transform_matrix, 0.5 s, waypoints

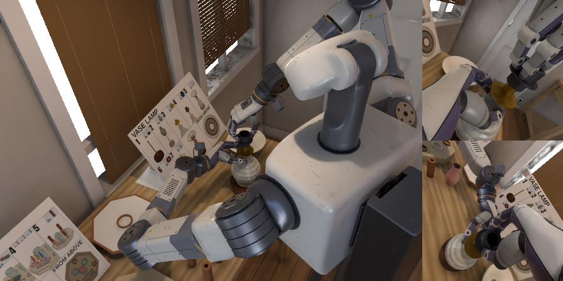R 448 -97 249, 0 0 -100, 49 87 0, 31, tips 14 24 124, 23 69 125, 5 69 124, -10 42 56, -22 42 51. L 453 -93 157, -60 -73 -31, -77 63 0, 36, tips 14 -21 124, 23 -69 126, 7 -73 126, -10 -42 56, -22 -41 51. Base. Camera -247 485 1066, 62 -40 -67, -61 -79 -9
right matrix: -0.872 0.490 -0.005 0.448 0.490 0.872 0.001 -0.097 0.005 -0.002 -1.000 0.249; gripper: 0.031; thumb: 0.014 0.024 0.124; index: 0.023 0.069 0.125; middle: 0.005 0.069 0.124; ring: -0.010 0.042 0.056; little: -0.022 0.042 0.051
left matrix: -0.201 -0.773 -0.601 0.453 -0.241 0.634 -0.735 -0.093 0.950 -0.003 -0.314 0.157; gripper: 0.036; thumb: 0.014 -0.021 0.124; index: 0.023 -0.069 0.126; middle: 0.007 -0.073 0.126; ring: -0.010 -0.042 0.056; little: -0.022 -0.041 0.051
base: 0.000 0.000 0.000

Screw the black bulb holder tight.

right matrix: -0.528 0.849 -0.010 0.449 0.849 0.528 -0.003 -0.096 0.003 -0.011 -1.000 0.248; gripper: 0.016; thumb: 0.018 0.047 0.117; index: 0.022 0.058 0.122; middle: 0.005 0.061 0.121; ring: -0.011 0.042 0.056; little: -0.021 0.041 0.051
left matrix: -0.199 -0.774 -0.601 0.453 -0.243 0.633 -0.735 -0.093 0.949 0.000 -0.314 0.157; gripper: 0.021; thumb: 0.017 -0.046 0.117; index: 0.022 -0.057 0.123; middle: 0.006 -0.059 0.121; little: -0.021 -0.041 0.051
